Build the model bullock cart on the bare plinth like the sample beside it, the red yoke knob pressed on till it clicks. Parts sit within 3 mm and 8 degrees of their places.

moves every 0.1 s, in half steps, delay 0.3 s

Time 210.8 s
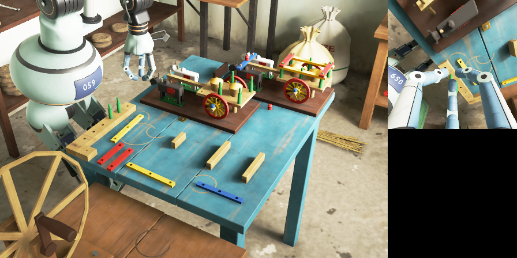C535 R446676569498600499484498401018t500482645i514508645m486508645e409545608

R481516490500512500500
R493508495500506500500
R496504499
hold
hold
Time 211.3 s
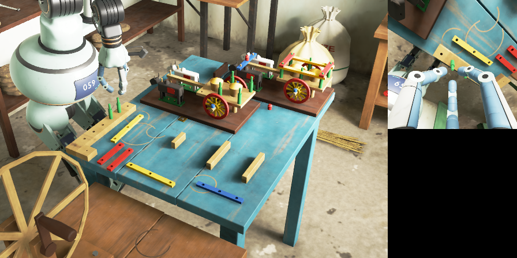C535 R434682563500600500457501410025t500479646i518510647m482510647e409546603

hold
R500516500
R498534502
R498540502498500500500
R498540500
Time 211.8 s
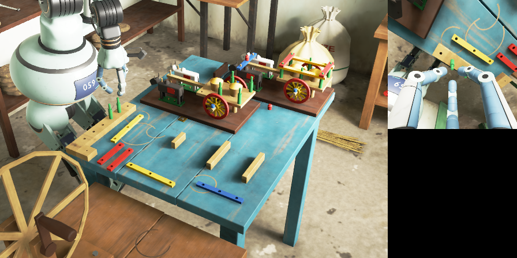C535 R433683563500600500457500410025t500479646i518510647m482510647e410547602

R498534500
R500528500
R500522500
R500520500
R500512500
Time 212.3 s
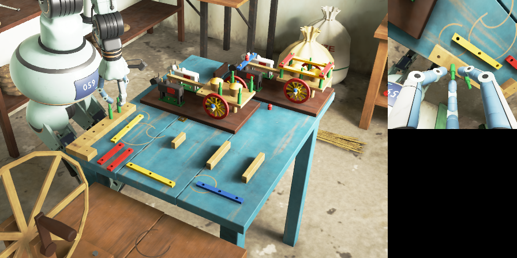C535 R433693564500600500456500410025t500479646i518510647m482510647e415551595

hold
hold
Rt500505500i495497500m504497500
hold
Rt500505500i495497500m505497500
Rt500505500i495497500m505497500
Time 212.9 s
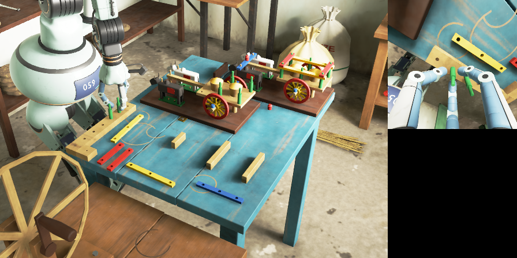C535 R433696564500600500457500410023t500480647i517510647m483510647e417553593

Rt500505500i495497500m505497500
Rt500505500i495497499m505497499
Rt500501500i498499499m502499499
R500502500t500503498i494496496m506497497
Rt500504497
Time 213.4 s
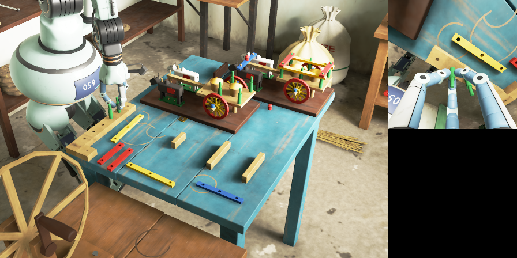C535 R433696564500600500457500410009t500487647i511506648m489506647e417553593

hold
Ri495497497
hold
Rm505497497
R500498500
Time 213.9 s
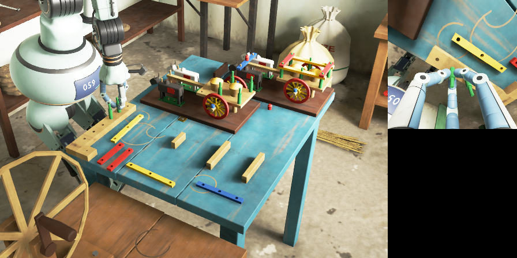C535 R433696564500600500457500410008t500488646i510506647m489506647e417553593

R500484500
R502468502
R515456505500496500500
R533450509500490500500
R553442515500484500500
R568436522502480500500
R584442526502476500500
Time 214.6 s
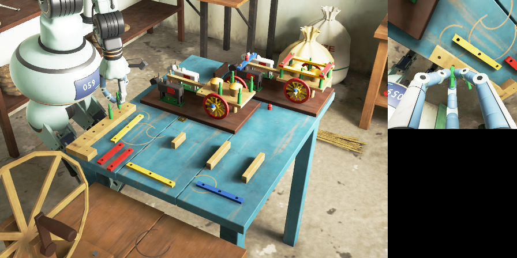C535 R435689564500600499459500409008t500488646i510506647m489506647e413548600

R592456528500472500500
R599476529500470500500
R603492530502470500500
R605500532502470500500
R604500532502470498500
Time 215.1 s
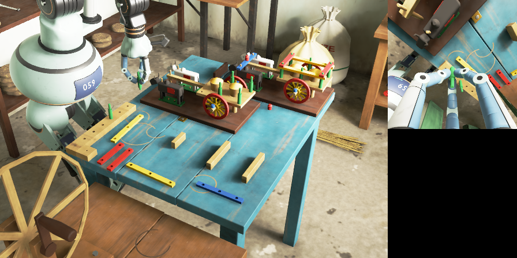C535 R456674570500600499479499402008t500488646i510506647m489506647e413547607

R601500531502470498500
R601500531502470498500
R601502531500470498500
R601502531500470498500
R588500527502474500500
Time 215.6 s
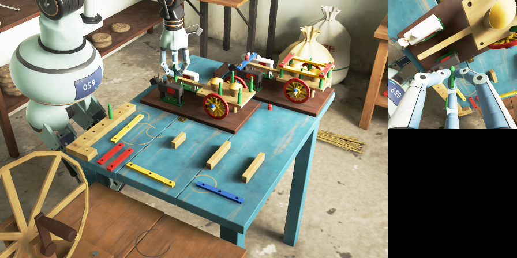C535 R484674579500600500508500400008t500488646i510506647m489506647e428554606

R575500522502478500500
R550500513500484498500
R526500508500492498500
R511500504
R504500501
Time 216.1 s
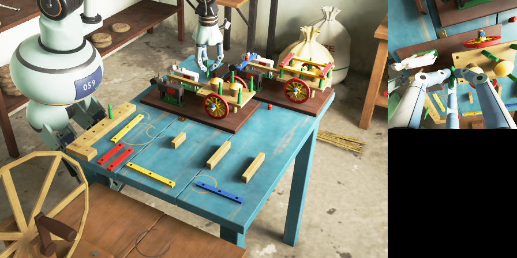C535 R508674586499600500532500405008t500488646i510506647m489506647e440562607

R500500500500498500500
R500500500
hold
hold
R500508500498500502500
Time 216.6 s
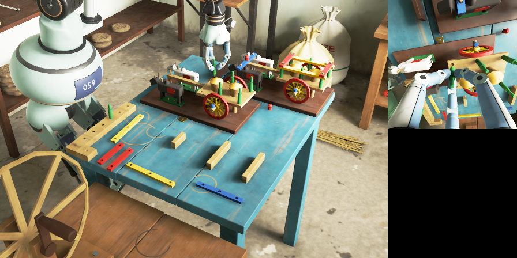C535 R510674587500600500534500406008t500488646i510506647m489506647e441563607

R500514500497500503500
R502518502497500505500
R502518502497502505500
R500516500497500503500
R500512500
R500512500500500500500
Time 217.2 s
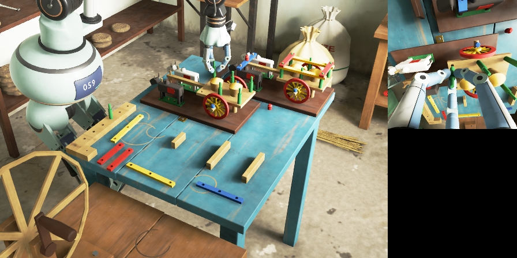C535 R510677587497600498534499406008t500488646i510506647m489506647e444565607

R500512500
R500508500
hold
hold
Rt500503499i496498498m503498498
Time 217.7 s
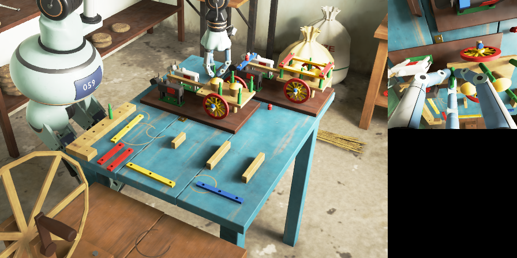C535 R510680587496600497534499406008t500488646i510506647m489506647e445567607

Rt500501500i499499500m501499500
Rt500499500i501501500m499501500
Rt500497500i503502500m497502500
Rt500495500i504502500m496503500
Rt500492500i507504500m493504500
Rt500495500m495503500
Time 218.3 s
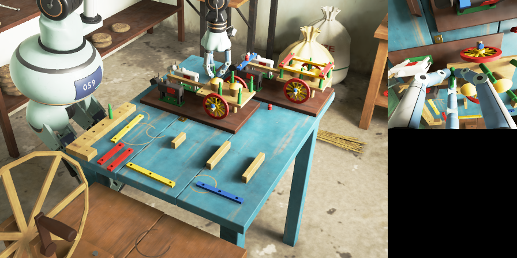C535 R510680587496600497534499406010t500487647i511507647m488506647e445567607

Rt500497500
hold
hold
hold
hold
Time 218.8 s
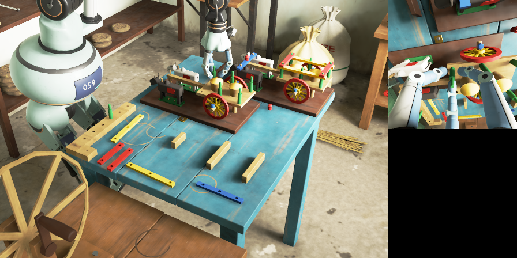C535 R510680587496600497534499406026t500479647i519511647m482510647e445567607

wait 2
R500498500
hold
R500494500
R500480500
R498462498
R491452496500504500500
R477452491500508500500
R448466479500518500500
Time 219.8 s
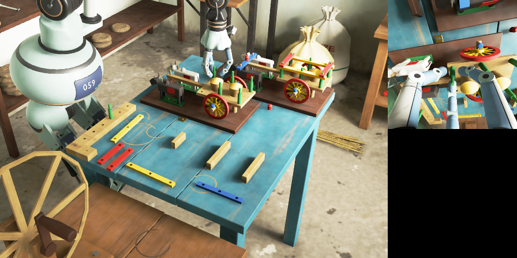C535 R510677587496600497534499406026t500479647i519511647m482510647e443564607

R421484468500526498500
R406496464500532498500
R401498461500534500500
R401500461500532500500
R403500460502532498500
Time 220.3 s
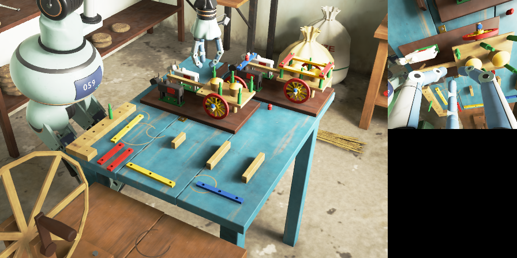C535 R497669582497600497519498402026t500479647i519511647m482510647e431555607

R401500461500534498500
R403500460500534500500
R403500460500532500500
R403502460500532500500
R403508462500532500500
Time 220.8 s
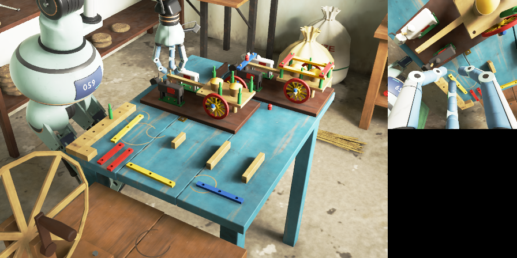C535 R470669571499600499487498401026t500479647i519511647m482510647e416547607

R403516460500534500500
R407528461500532500500
R414540466500528502500
R428546471500524502500
R443546476500520500500
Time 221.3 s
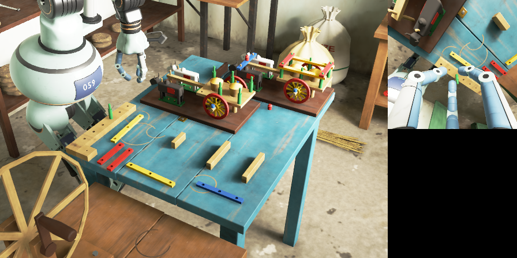C535 R444671560500600500457500410026t500479647i519511647m482510647e407545606

R466532487500512500500
R482516494
R491508498
hold
hold
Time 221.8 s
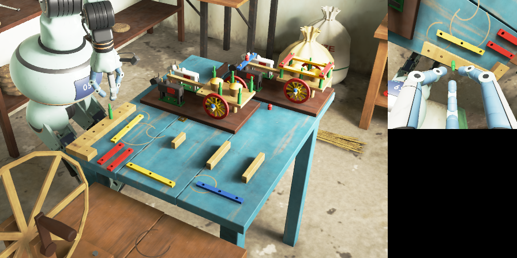C535 R429681554501600501442501419026t500479647i519511647m482510647e408547599

hold
hold
R500516500498502500500
R498534502
R498542502
R500540500
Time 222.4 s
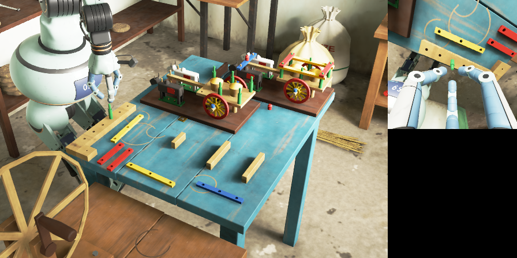C535 R428682554500600500442500419026t500479647i519511647m482510647e409548598

R500534500
R500526500
R498524500
R498522500
R500512500
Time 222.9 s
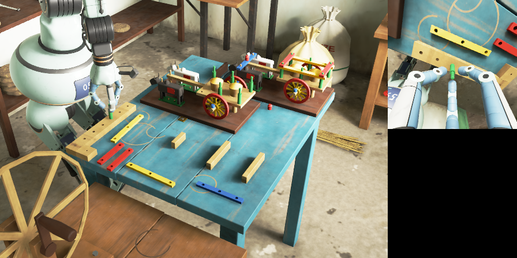C535 R428693555500600500441500419026t500479647i519511647m482510647e413553590

hold
R500500502
hold
Rt500505500i495497500m505497500
hold
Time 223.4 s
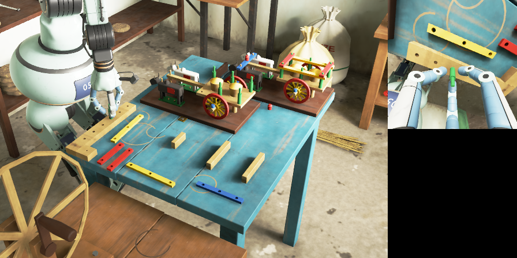C535 R428696555500600500441500419026t500479647i519511647m482510647e415554588

Rt500505500i495497500
Rt500505500i494497500m505497500
Rt500505500i495497500m505497500
Rt500505500i494497499m505497500
Rt500501500i498499499m502499499
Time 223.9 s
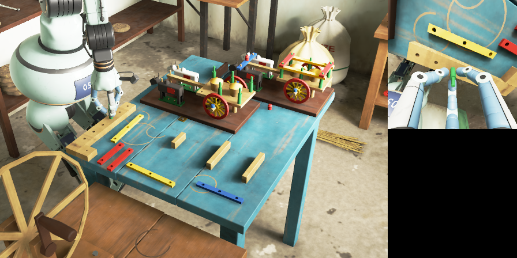C535 R428696555500600500441500419015t500484647i514508647m486508647e415554588

Rt500503498i494496497m505497497
Rt500504497i494496496m506497496
hold
hold
hold
